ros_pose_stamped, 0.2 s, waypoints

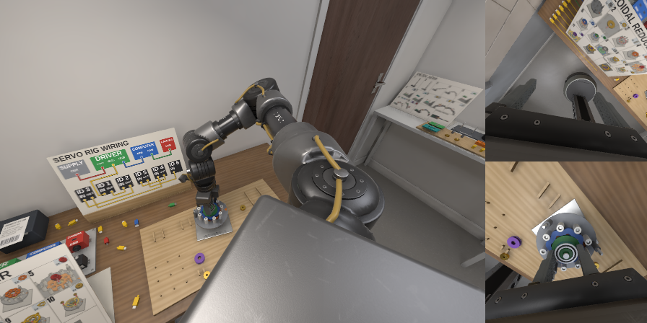R 424 -391 122, 0 0 -100, 44 -90 0, 40. L 522 359 445, 0 0 -100, 0 -100 0, 110. Base. Head -60 42. Camera 92 -73 752, 37 -64 -67, -87 -50 0
right_pose: {position: {x: 0.4237, y: -0.3905, z: 0.1217}, orientation: {x: -0.974, y: -0.225, z: 0.001, w: 0.000}}
right_gripper: {position: 0.0405}
left_pose: {position: {x: 0.5215, y: 0.3593, z: 0.4447}, orientation: {x: 1.000, y: 0.000, z: 0.000, w: 0.000}}
left_gripper: {position: 0.1100}
base: {forward: 0.0000, left: 0.0000, turn_left: 0.000}
head: {pan: -1.047, tilt: 0.732}

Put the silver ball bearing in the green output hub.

right_pose: {position: {x: 0.4238, y: -0.3905, z: 0.1192}, orientation: {x: -0.974, y: -0.225, z: 0.002, w: 0.001}}
right_gripper: {position: 0.0326}
left_pose: {position: {x: 0.5214, y: 0.3595, z: 0.4449}, orientation: {x: 1.000, y: 0.000, z: 0.000, w: 0.000}}
